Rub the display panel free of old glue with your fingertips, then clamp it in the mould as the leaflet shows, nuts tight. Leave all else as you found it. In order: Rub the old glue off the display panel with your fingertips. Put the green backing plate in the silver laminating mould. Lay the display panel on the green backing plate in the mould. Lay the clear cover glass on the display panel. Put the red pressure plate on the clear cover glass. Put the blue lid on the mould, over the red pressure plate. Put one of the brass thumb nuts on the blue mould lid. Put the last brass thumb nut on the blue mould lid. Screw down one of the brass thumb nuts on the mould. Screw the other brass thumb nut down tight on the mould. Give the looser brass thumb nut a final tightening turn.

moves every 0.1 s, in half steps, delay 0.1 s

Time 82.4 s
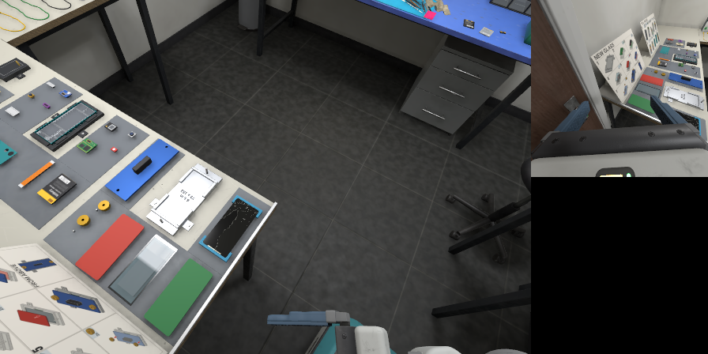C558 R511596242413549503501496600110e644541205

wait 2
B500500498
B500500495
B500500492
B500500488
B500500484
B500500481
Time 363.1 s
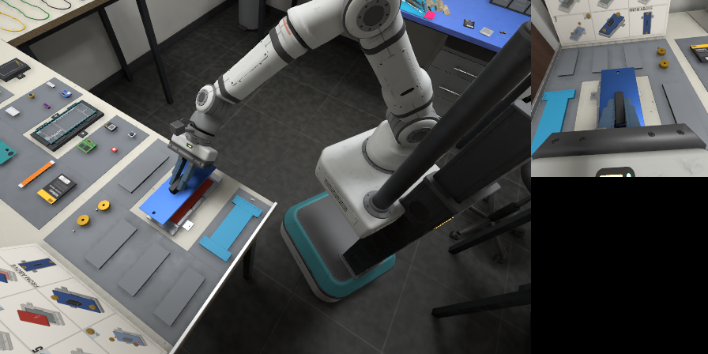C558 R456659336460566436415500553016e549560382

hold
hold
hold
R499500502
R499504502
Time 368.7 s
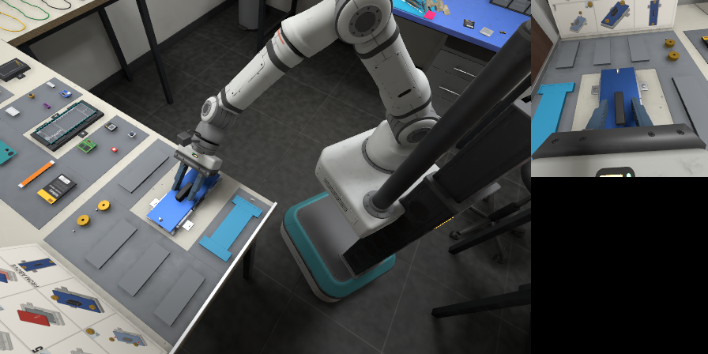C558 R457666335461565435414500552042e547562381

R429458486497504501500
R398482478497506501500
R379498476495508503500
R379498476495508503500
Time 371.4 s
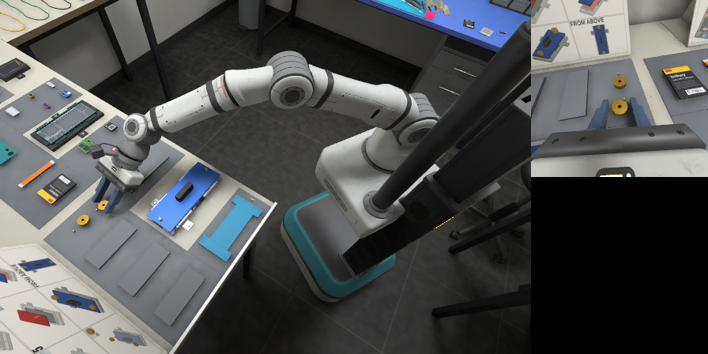C558 R407670326452561437420500561033e521601375

R500498500500500500492
hold
hold
R500484500
R503460499500500500492
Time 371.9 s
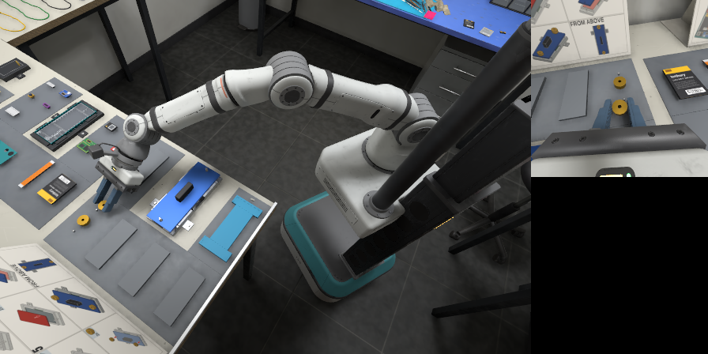C558 R407670326452561437420500561027e521601375

R518438495
R543434489
R571450483
R589474478
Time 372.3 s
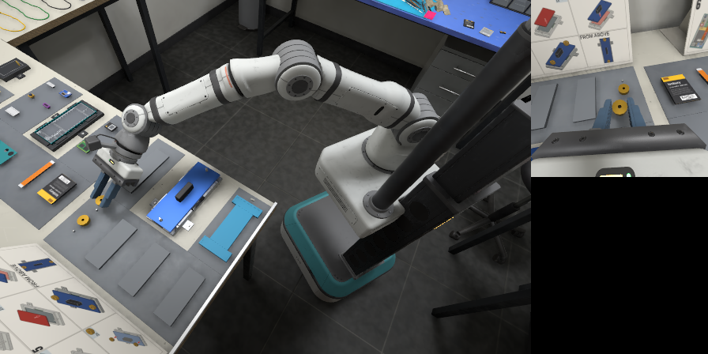C558 R410660325452561437420500561027e525592375

R598494476
R600500477501498498500
R600500477
R595500478
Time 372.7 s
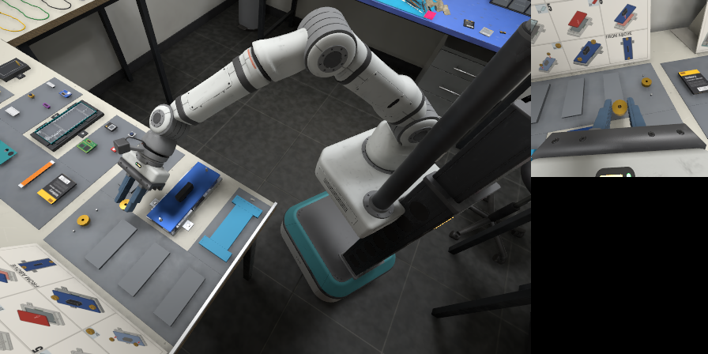C558 R429657320452560437420500561027e536575373

R579506481
R552516487
R525520493
hold
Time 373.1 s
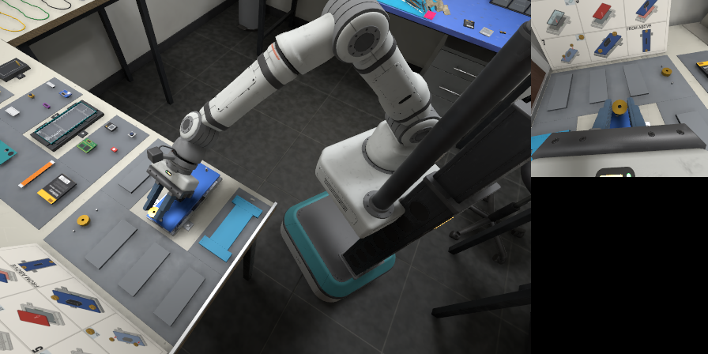C558 R445658317452561437420500560027e545566372

hold
hold
hold
R500502500
R500504500
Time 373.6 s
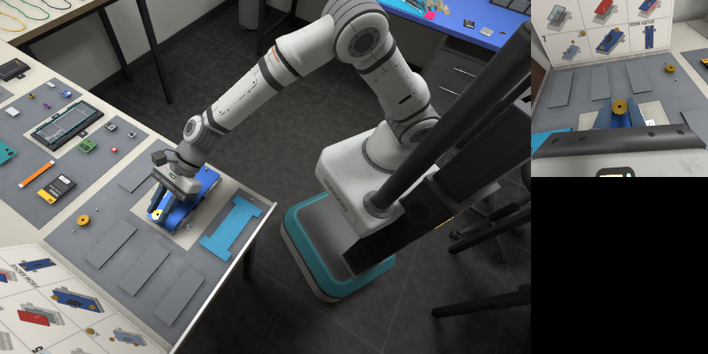C558 R446660316452561436420500560027e545566371

R500508500
R500508500
R500510500
R500510500
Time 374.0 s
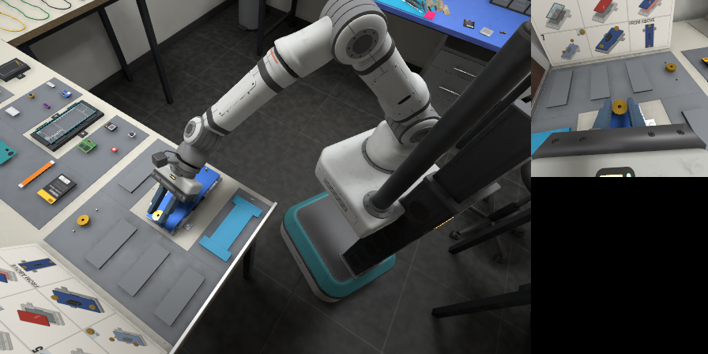C558 R446661316452561436420500560027e544567371

R500510500
R500510500
hold
R500504500
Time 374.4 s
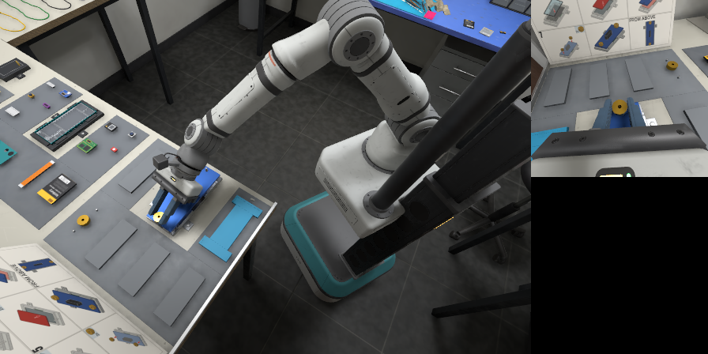C558 R446663316452561436420500560027e543568371

hold
hold
R499500502500500500515
hold
hold
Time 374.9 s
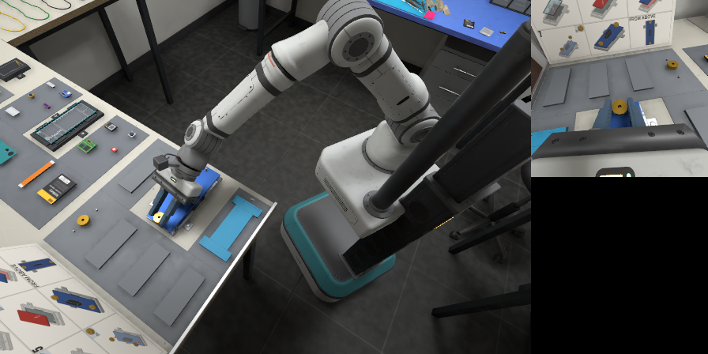C558 R445664316452560436420500560028e543568371

hold
hold
hold
R492490499500502500500
R477472499500504500500
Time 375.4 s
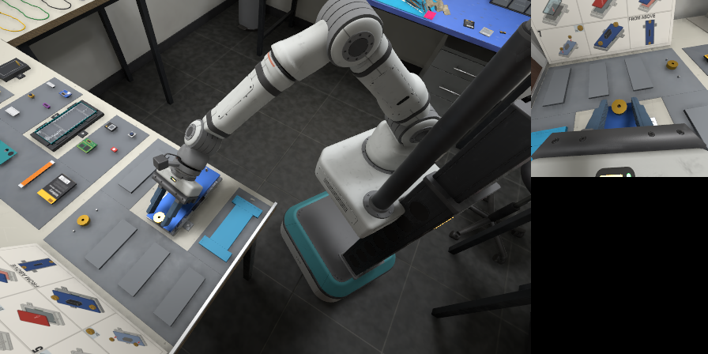C558 R445664317452561436420500560042e543568371

R451466497500506500500
R417478497500510500500
R394496496500512500500
R386502495500514500500
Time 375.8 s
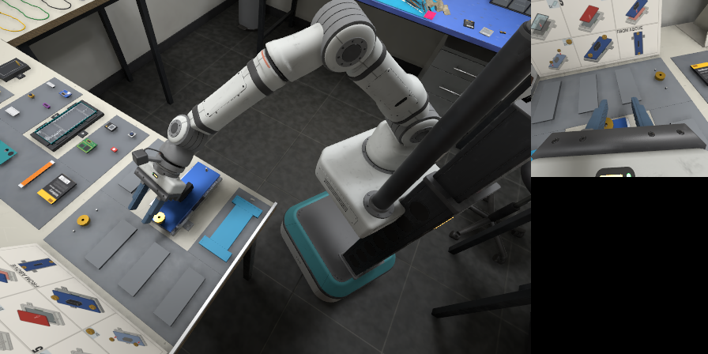C558 R433659316449561439423500564042e540571371

R388498496499514502500
R386498495499514502500
R388504496497514501500
R390510495497514501500
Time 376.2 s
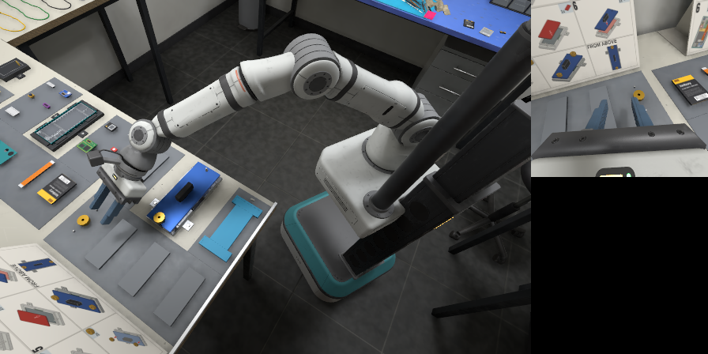C558 R411659315444561444430500571042e529586368

R415520496499512502500
R452534499
R484532499
R496518501
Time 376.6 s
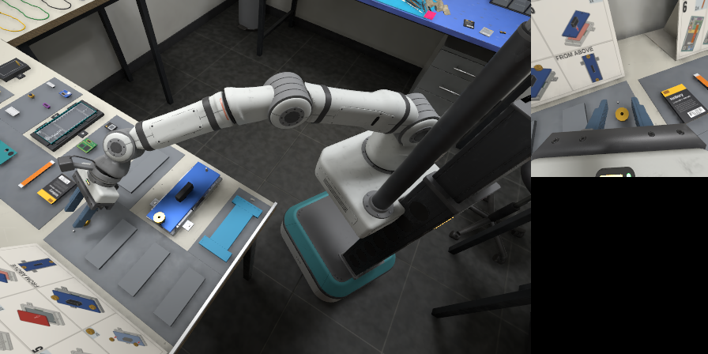C558 R397664315440561448434501575042e520607366

hold
hold
R503510503500502500496
R506520506
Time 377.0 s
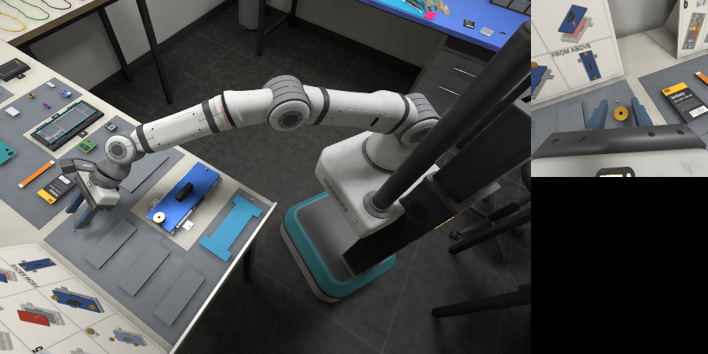C558 R396666315440560448434500575042e520609366

R505524506
R503520503
hold
R500504500
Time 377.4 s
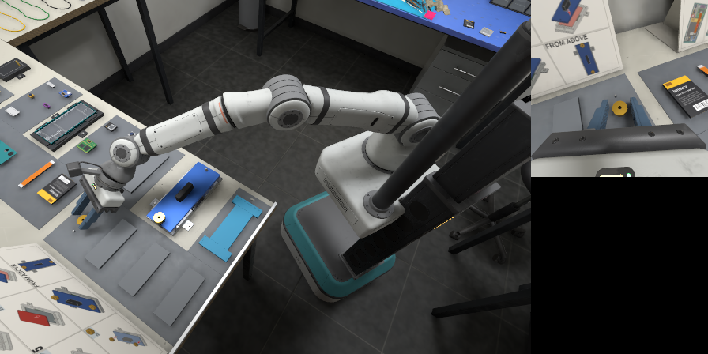C558 R397670315440561448435500576038e520609366

hold
hold
R500500500499500497492
hold
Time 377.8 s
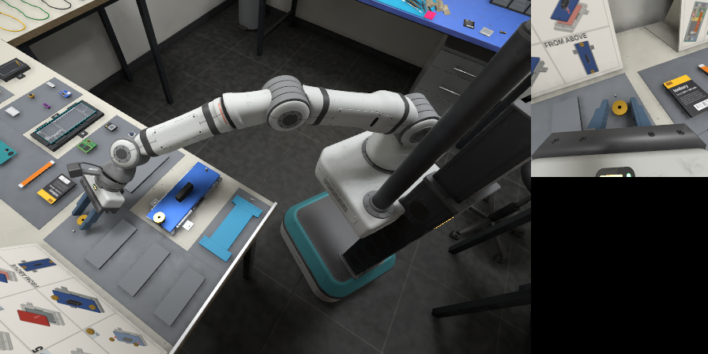C558 R397670315440561448435500576038e520609366

R500500500500500500500
hold
R502498501500500500492
hold
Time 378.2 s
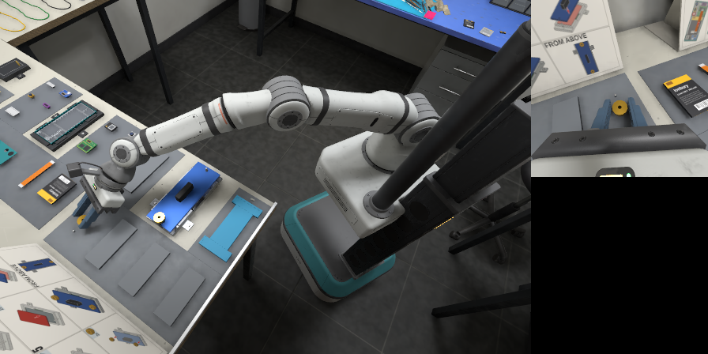C558 R397670315440561448435501576027e520610366

R500500500500500500492
hold
R500494500
R502468501
R509440505
R538430520500496500500
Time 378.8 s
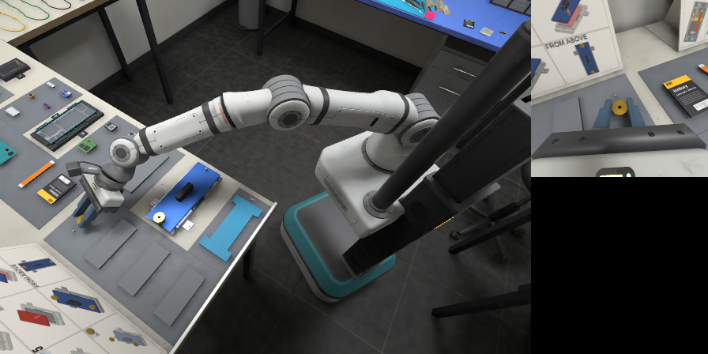C558 R397668315440561448435501576027e520609367

R568446538500494500500
R589468551500492500500
R598488554501492498500
R601500553501492498500
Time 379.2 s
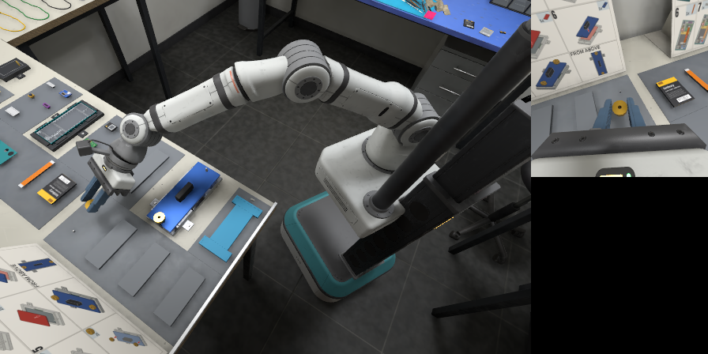C558 R408657322441560446433501574026e528588371

R602502555501490498500
R604502556501490498500
R602502555501490498500
R603502554500490500500
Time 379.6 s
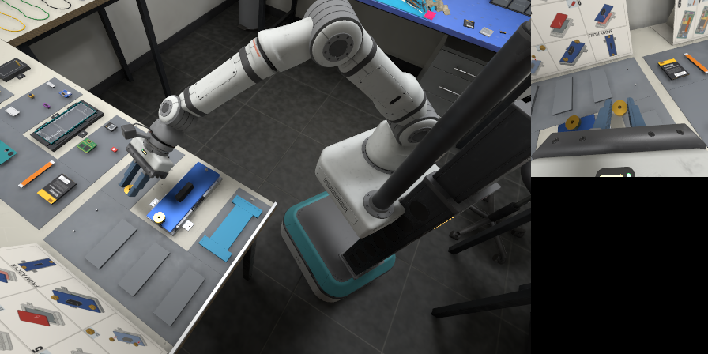C558 R428657333445560442428501570026e539571378

R603502554500490500500
R602502555501490498500
R600500555501490498500
R598500554501490498500
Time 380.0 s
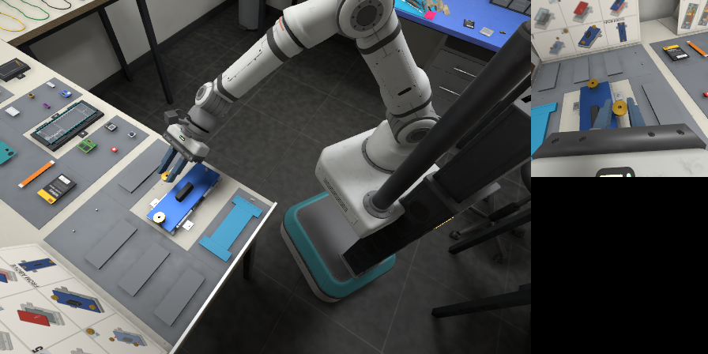C558 R449657344448560439424501565026e549560384

R593502551500492500500
R572512538500494500500
R545520523501496498500
R518518508
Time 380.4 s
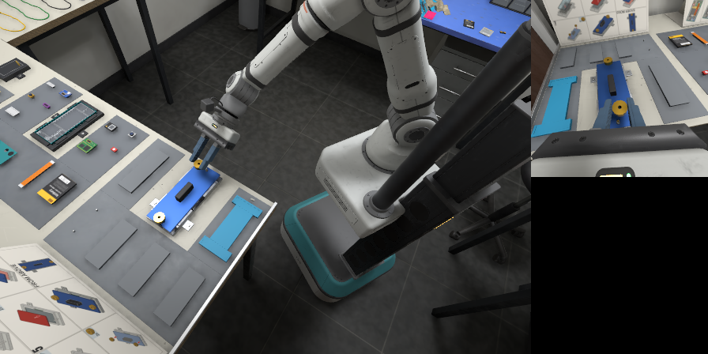C558 R467657354451560437421500561026e558553390

R505508504
hold
hold
R500500500
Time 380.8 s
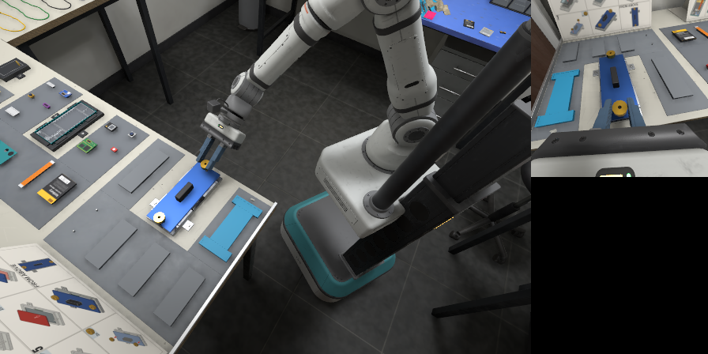C558 R469660356452561436420501561026e558553391

R501504503
R503508503499498502500
R501510503
R502510501
R500508500
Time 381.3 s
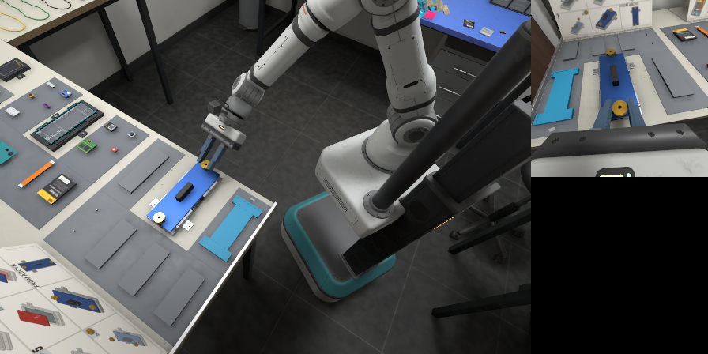C558 R469661356452560436420500560026e557554391

R502510501
R500500500500500500500
hold
hold
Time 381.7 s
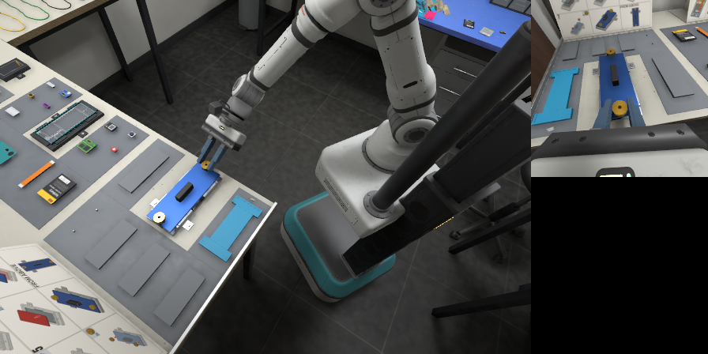C558 R469661356452559435420500560027e557555391

hold
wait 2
R500500500501500498500
hold
R500502500
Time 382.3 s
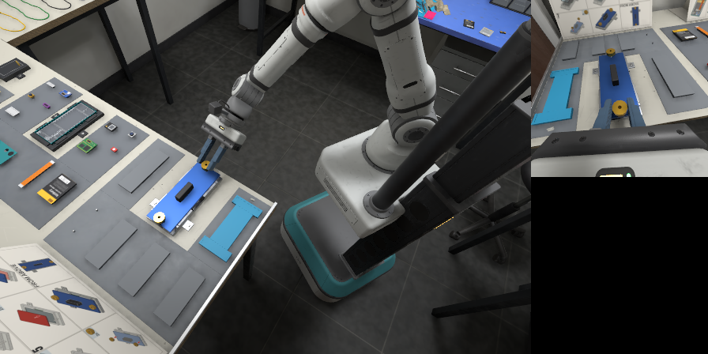C558 R469662356452560436420500560026e557554391

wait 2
R500504500
hold
R501504498
R500504500
R498504499
R499502502
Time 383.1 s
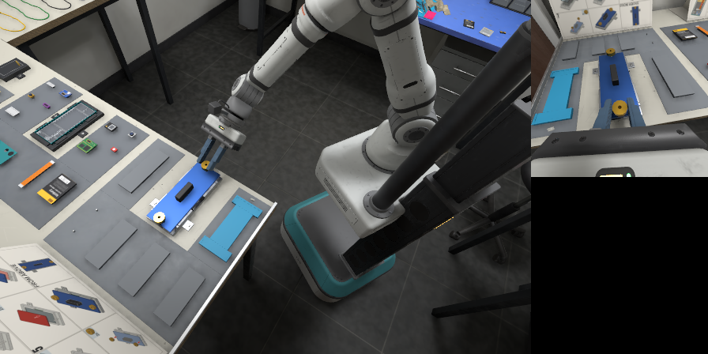C558 R469662356452560436420501560026e557554391

hold
R502504501
R503504499
hold
R503504497
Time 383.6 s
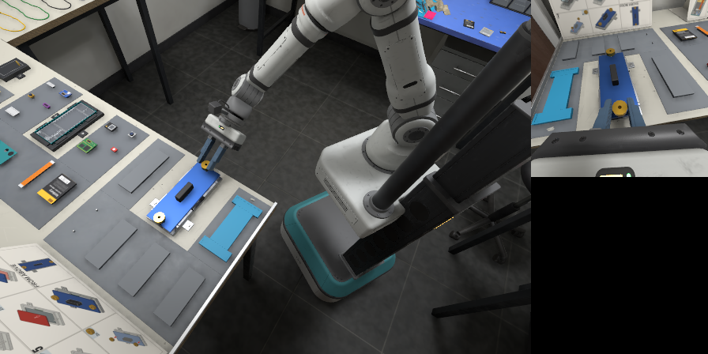C558 R469661356452560436420500560026e557554391

hold
R502502494
R497504495
R497504497
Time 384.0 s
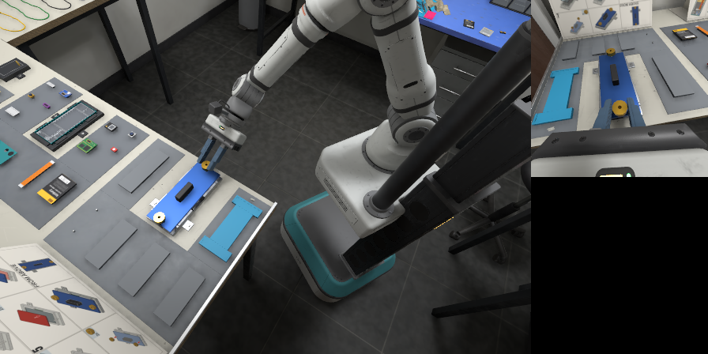C558 R470662356452560436420500560026e557554391

R496502501
R499500502
R502500501
hold
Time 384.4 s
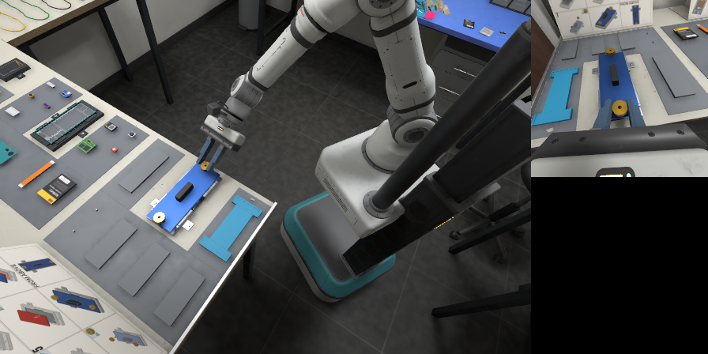C558 R469662356453560436420501560026e556555391

R500504500
R500504500
R500504500
R500504500
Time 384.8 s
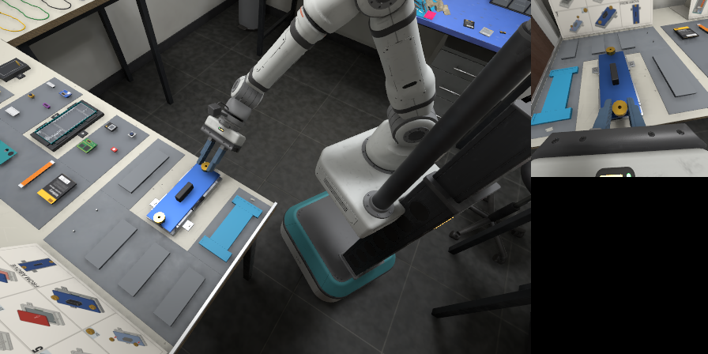C558 R469663356453560436420501560026e556555391

hold
R500504500
hold
R500504500
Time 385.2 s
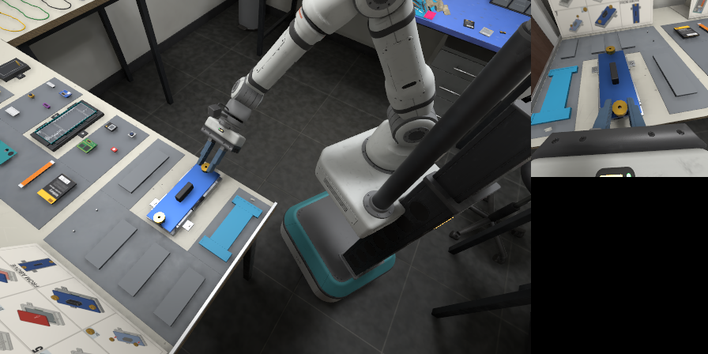C558 R469663356452560436420501560027e555555391

R500506500
hold
hold
hold
R500504500
hold
R500500500500500500500
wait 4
R500500500500500500515
hold
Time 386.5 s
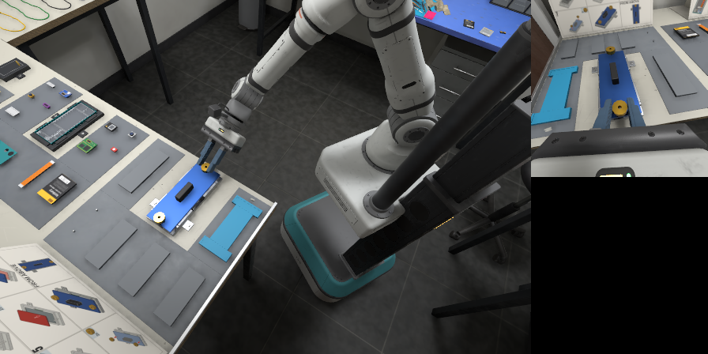C558 R469663356452560436420501560026e555555391

hold
hold
hold
R500502500508500496500
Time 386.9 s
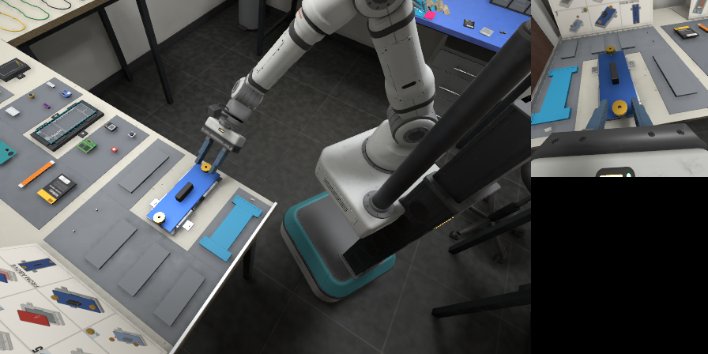C558 R469663356452560436420501560041e555555391

R500504500516498490500
R501504498525498481500
R500504500533500475500
R498504499538500472500
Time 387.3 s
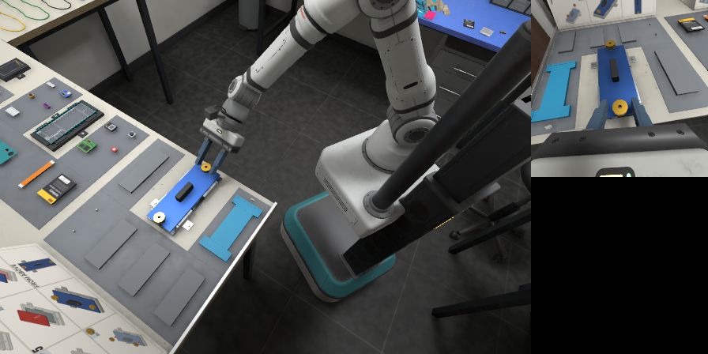C558 R469664355458569441419501559041e557554389

R497504501541500471500
R499508502545492472500
R503508505550478474500
R505506506553458479500
